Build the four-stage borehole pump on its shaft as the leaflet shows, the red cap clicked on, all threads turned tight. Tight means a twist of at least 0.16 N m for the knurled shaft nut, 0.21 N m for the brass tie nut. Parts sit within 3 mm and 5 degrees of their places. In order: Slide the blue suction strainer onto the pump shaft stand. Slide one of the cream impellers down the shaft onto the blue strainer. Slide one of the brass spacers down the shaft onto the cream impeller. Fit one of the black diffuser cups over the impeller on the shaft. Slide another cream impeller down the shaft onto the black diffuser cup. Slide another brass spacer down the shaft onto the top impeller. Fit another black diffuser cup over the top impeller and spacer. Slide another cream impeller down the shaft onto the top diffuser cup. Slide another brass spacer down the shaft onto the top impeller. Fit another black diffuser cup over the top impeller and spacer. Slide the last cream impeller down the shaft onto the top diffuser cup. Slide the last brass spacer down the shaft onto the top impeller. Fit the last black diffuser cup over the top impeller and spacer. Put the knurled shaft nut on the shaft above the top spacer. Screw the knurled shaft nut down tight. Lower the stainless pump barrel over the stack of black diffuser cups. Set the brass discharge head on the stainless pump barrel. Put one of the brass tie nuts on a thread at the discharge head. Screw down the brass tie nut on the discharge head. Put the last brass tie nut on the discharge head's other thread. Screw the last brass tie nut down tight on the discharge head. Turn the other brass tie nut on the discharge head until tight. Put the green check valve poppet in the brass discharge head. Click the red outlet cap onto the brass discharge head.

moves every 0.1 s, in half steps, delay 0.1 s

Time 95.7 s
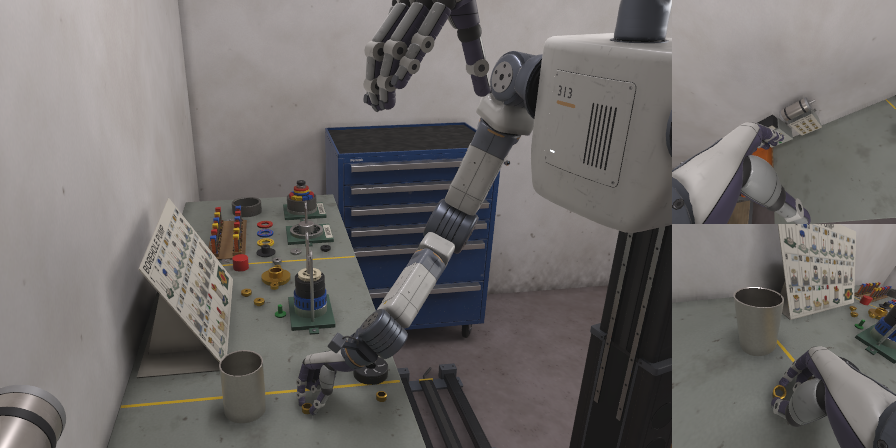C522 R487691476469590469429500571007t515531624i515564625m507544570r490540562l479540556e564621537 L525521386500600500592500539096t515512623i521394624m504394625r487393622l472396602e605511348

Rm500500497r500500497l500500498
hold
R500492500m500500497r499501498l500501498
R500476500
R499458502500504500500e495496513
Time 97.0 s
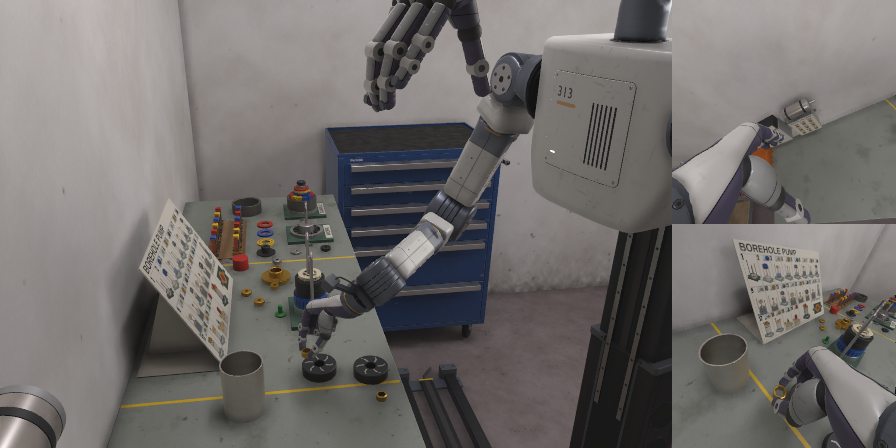C522 R486664494463590476444500583008t515531624i515564625m507545564r490542558l478541552e566618554 L525521386500600500592500539096t515512623i521394624m504394625r487393622l472396602e605511348

R497442596500518500500
R497446596501518498500
R498444601500518500500
R498446601500520500500e510468560
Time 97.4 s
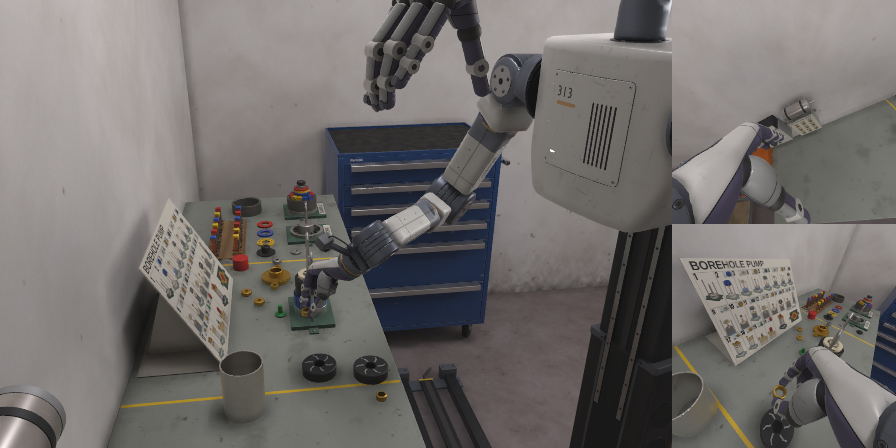C522 R486652513461590480455500589008t515531624i515564625m507545564r490542558l478541552e568612567 L525521386500600500592500539096t515512623i521394624m504394625r487393622l472396602e605511348

R498450601500520500500e508464559
R496452600502518501500e509462558
R498454601502518501500e514460555
R499456603500520500500e517460554
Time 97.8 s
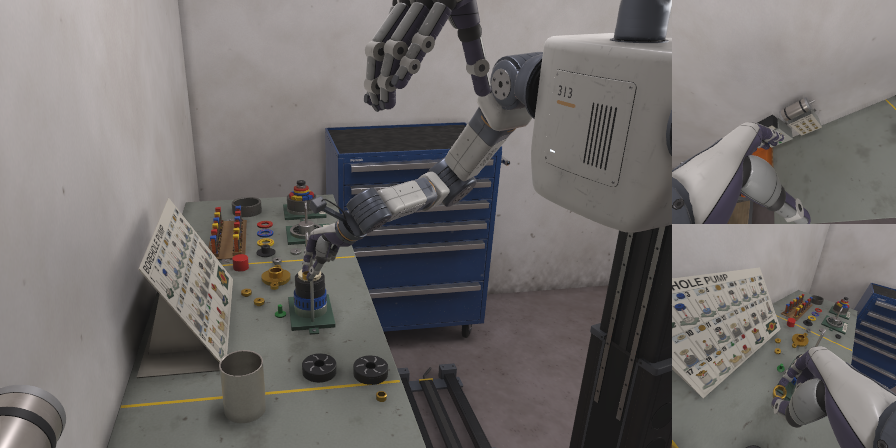C522 R485642534458590486467500594008t515531624i515564625m507545564r490542558l478541552e570605579 L525521386500600500592500539096t515512623i521394624m504394625r487393622l472396602e605511348

R498462605500520500500e521460550
R496474609501520498500e524462547
R497490602501518498500e525466538
R498514590500514500500e528478527
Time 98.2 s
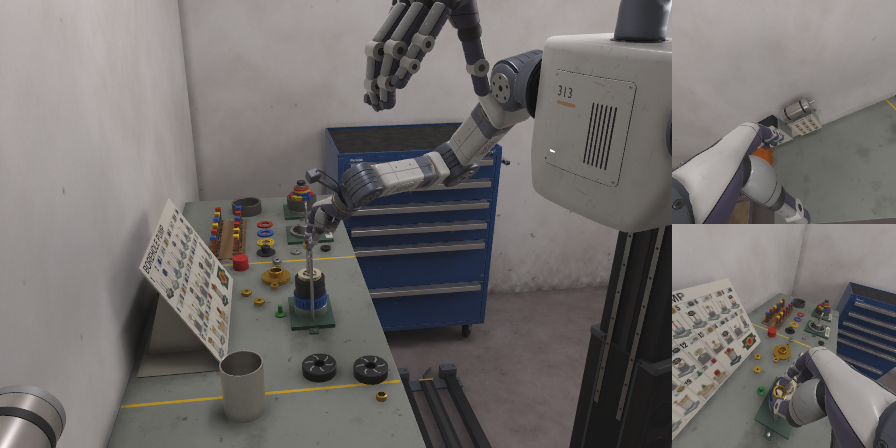C522 R484635556457590491480500598008t515531624i515564625m507545564r490542558l478541552e575597589 L525521386500600500592500539096t515512623i521394624m504394625r487393622l472396602e605511348

R498542562502510501500e524494510
R499556534502506501500e516508498
R501552513
R501536503
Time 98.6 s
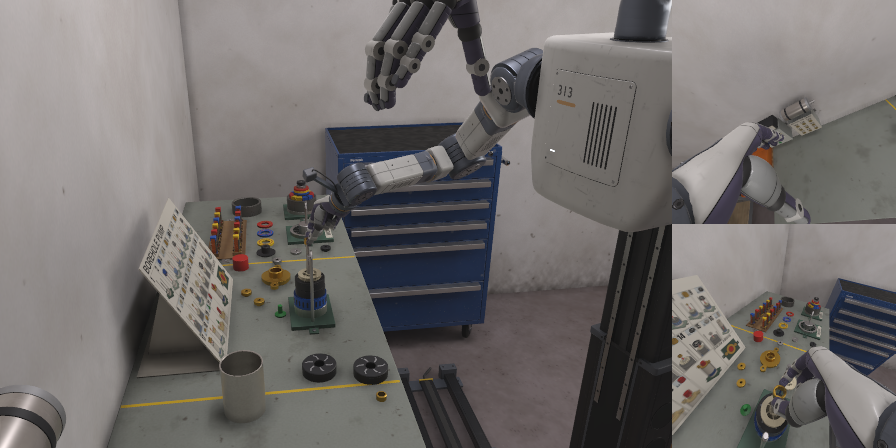C522 R484643567456590494487500599008t515531624i515564625m507545564r490542558l478541552e579597589 L525521386500600500592500539096t515512623i521394624m504394625r487393622l472396602e605511348

R501516498
hold
hold
hold
hold
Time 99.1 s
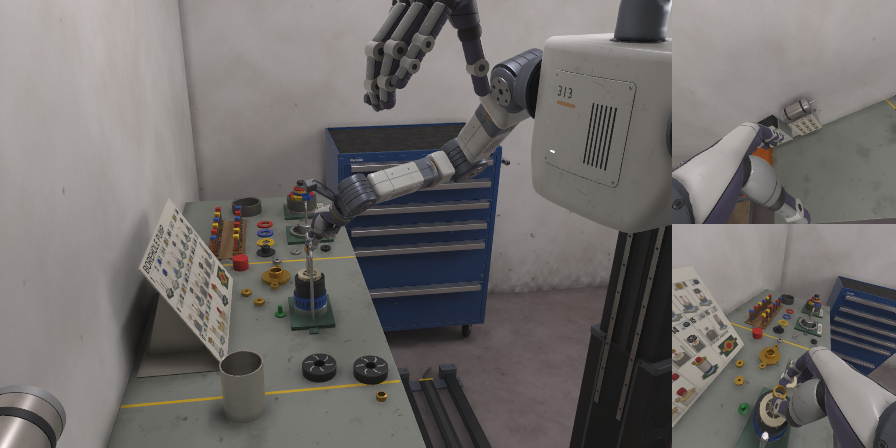C522 R484647567456590494487500599008t515531624i515564625m507545564r490542558l478541552e579598589 L525521386500600500592500539096t515512623i521394624m504394625r487393622l472396602e605511348

Rt502506499r500501499
hold
hold
hold
hold
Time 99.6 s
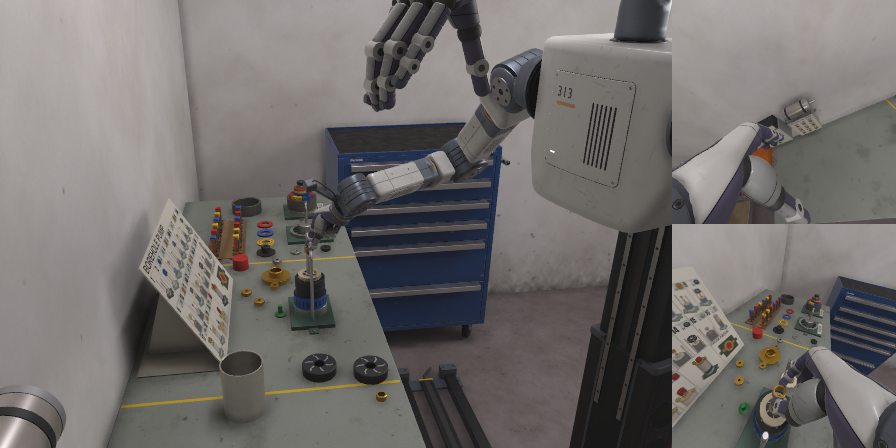C522 R484647567456590494487500599008t516531624i515563625m507545564r490543557l478541552e579598589 L525521386500600500592500539096t515512623i521394624m504394625r487393622l472396602e605511348

hold
R501508498500498500500t500506498
R501516498501496498500
R503526499501496498500
R502528501
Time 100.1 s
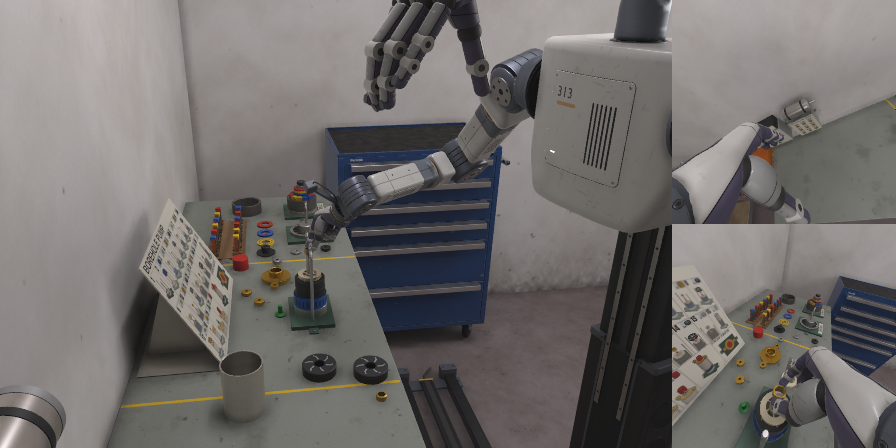C522 R484649567457590494485499599008t516531624i515563625m507545564r490543557l478541552e579598588 L525521386500600500592500539096t515512623i521394624m504394625r487393622l472396602e605511348

R502532501
R500530500
R500532500e500506494
R500534500e500506494
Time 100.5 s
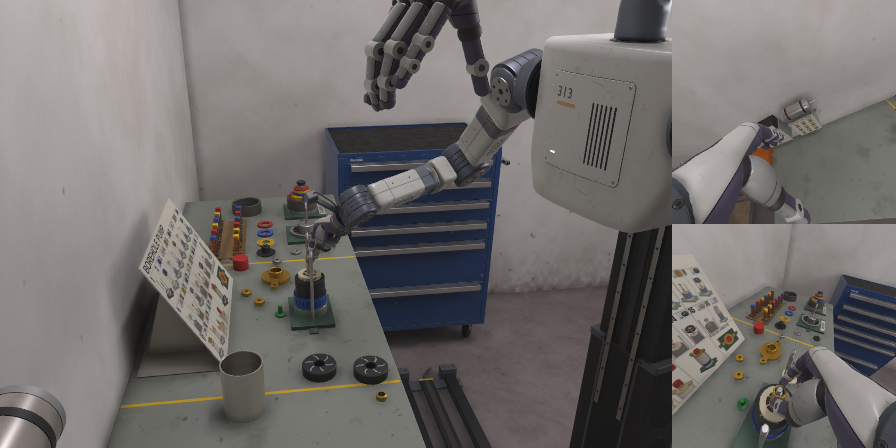C522 R484655567457590494484499599008t516531624i515563625m507545564r490543557l478541552e580600586 L525521386500600500592500539096t515512623i521394624m504394625r487393622l472396602e605511348

R500532500e500506494
R500526500t500505499i501495499
R500514500t500502500i500498500
R500506500t500499500i500501500
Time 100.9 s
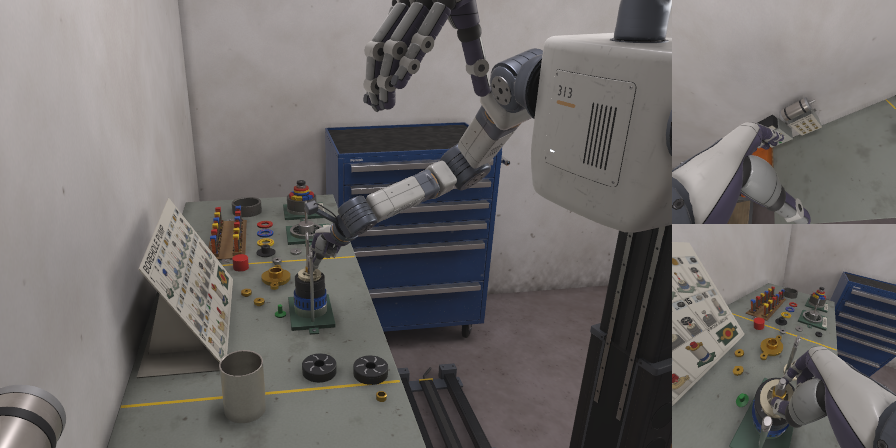C522 R484661567457590494484499599008t516531624i516564625m507545564r490543557l478541552e580602585 L525521386500600500592500539096t515512623i521394624m504394625r487393622l472396602e605511348

Rt500497500i500503500
Rt500496500i500505500
hold
Rt500497500i500502500m500499504r500498503l500498502
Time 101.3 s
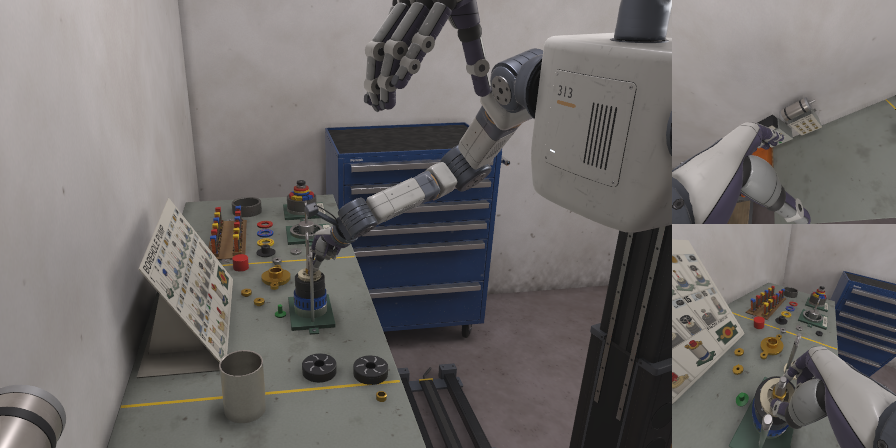C522 R485661567457590494484499599014t515528624i515568626m507545564r490543557l478541552e580602585 L525521386500600500592500539096t515512623i521394624m504394625r487393622l472396602e605511348

Rm500500506r500498504l501497503
Rm499500506l500499505
Rt500499500m499500506r500500502l500500504
Rm500499504r500500502
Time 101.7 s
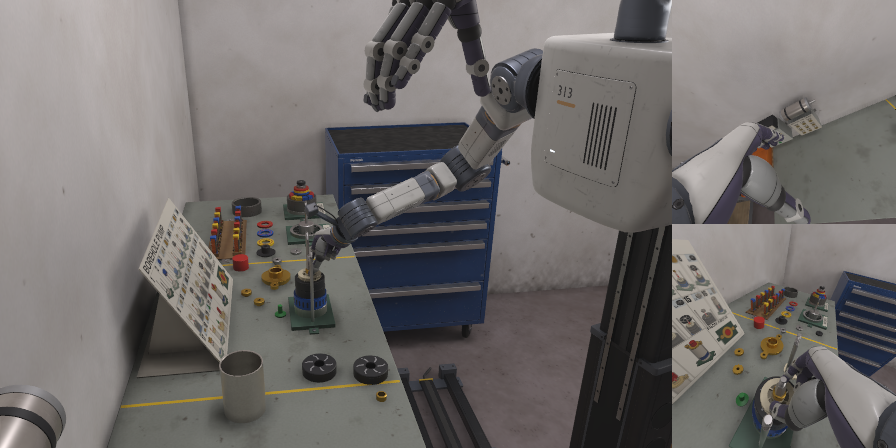C522 R484661567457590494484499599016t515526624i515569626m506544570r490541561l478539556e580602585 L525521386500600500592500539096t515512623i521394624m504394625r487393622l472396602e605511348

Rm500499503r500500502l501500502
Rr500500502
Rr500500502l500500502
Rr500500502l500500501
Rr500500502l500500501
R508494501t500488500i500512500
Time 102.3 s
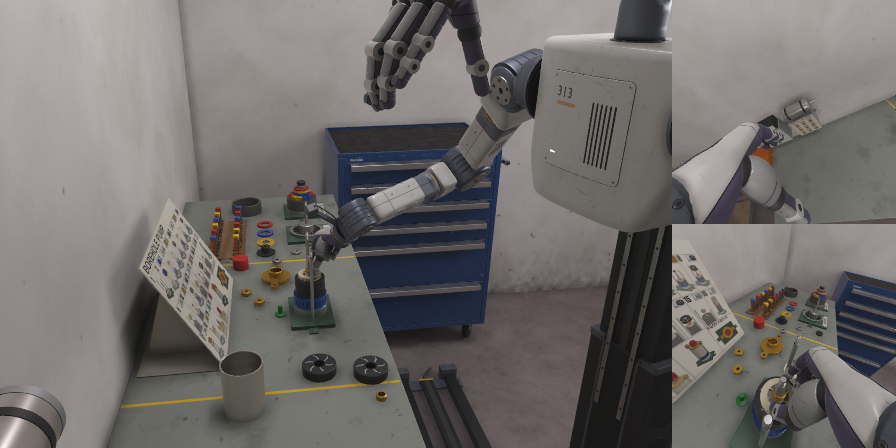C522 R484661567457590494484499599016t515525624i516569626m506543574r490541565l478539559e580602585 L525521386500600500592500539096t515512623i521394624m504394625r487393622l472396602e605511348

R525484502t500476500i500524500
R545478495499494502500t500473500i500526500
R560480479497486501500t500482500
R563492457497478501500e544476525
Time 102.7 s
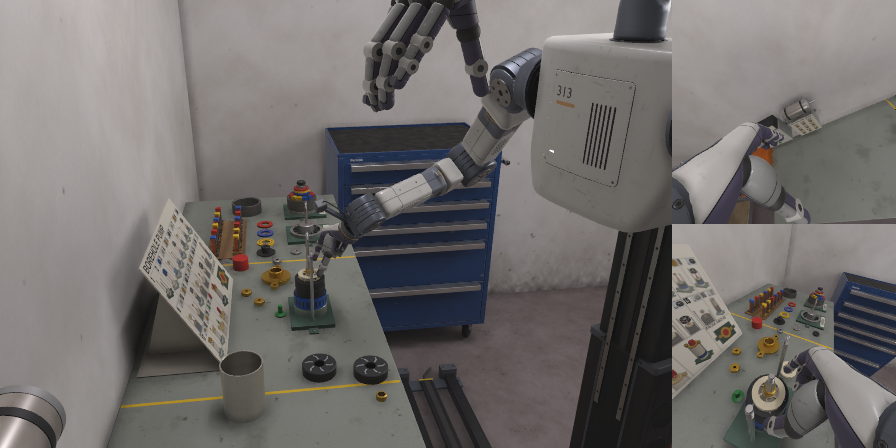C522 R492658566457590491480500598056t515498625i515596626m506543574r490541566l478539560e587598589 L525521386500600500592500539096t515512623i521394624m504394625r487393622l472396602e605511348

R557510430499468502500e531486513
R546524413499462502500e523496503
R541532405497460501500e519504497
R539532404497460501500e514508493
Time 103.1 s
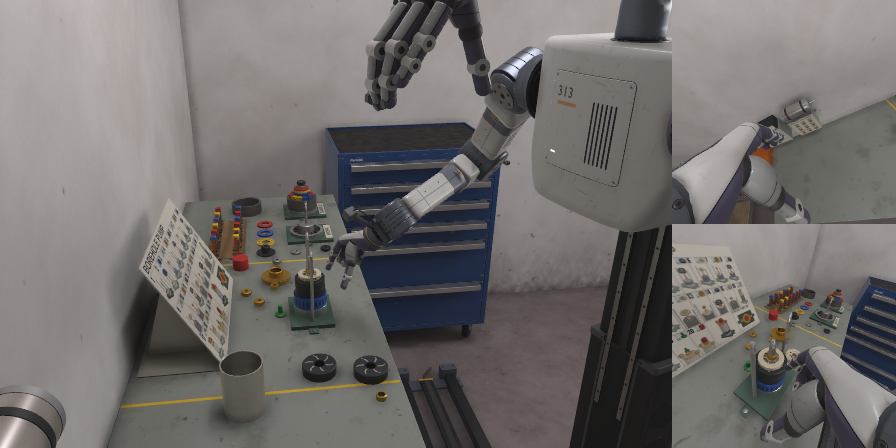C522 R503661549459589481457500590059t515496625i515597626m506543574r490541566l478539560e592597590 L525521386500600500592500539096t515512623i521394624m504394625r487393622l472396602e605511348

R541532406497458503500e512510492
R540532408497458503500e510510491
R542536407497458503500e507512488
R538536407497456503500e502514486
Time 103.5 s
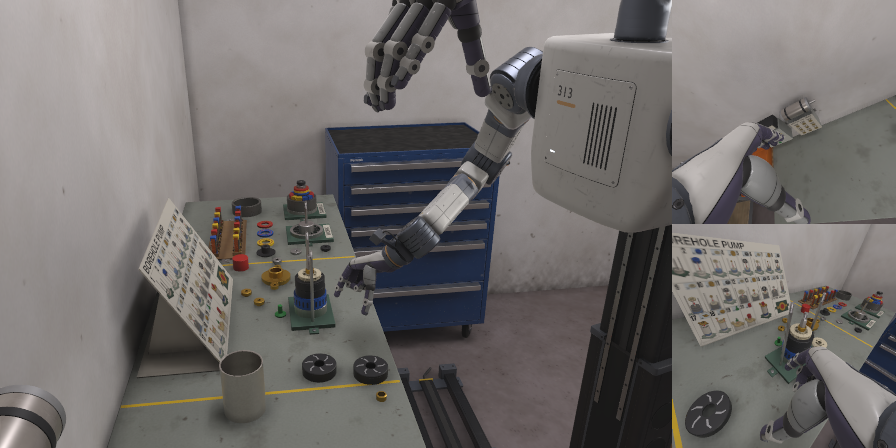C522 R511668530465588468433501574059t515496625i515597626m506543574r490541566l478539560e594600588 L525521386500600500592500539096t515512623i521394624m504394625r487393622l472396602e605511348

R537542409497456501500e500516485
R534548417497456501500e493518484
R530556426498456504500e492518484
R524556447498462504500
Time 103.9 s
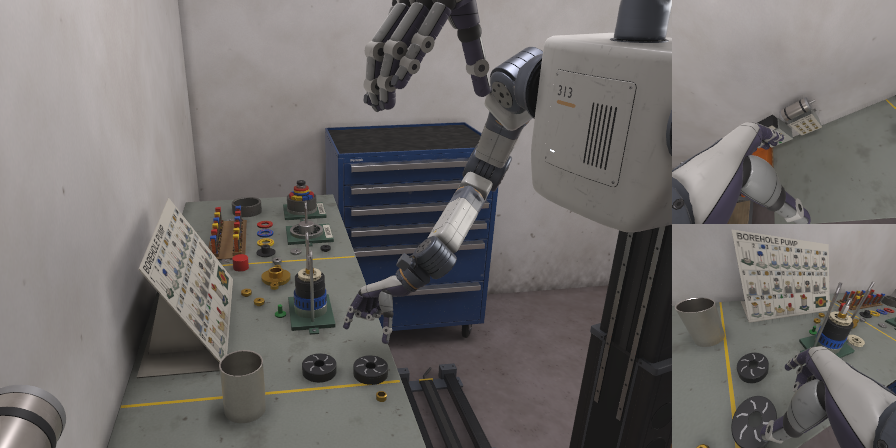C522 R519677512475587458414500551059t515496625i515597626m506543574r490541566l478539560e593603584 L525521386500600500592500539096t515512623i521394624m504394625r487393622l472396602e605511348

R511546472497472501500
R504532491498484499500
hold
R500504500500498500500
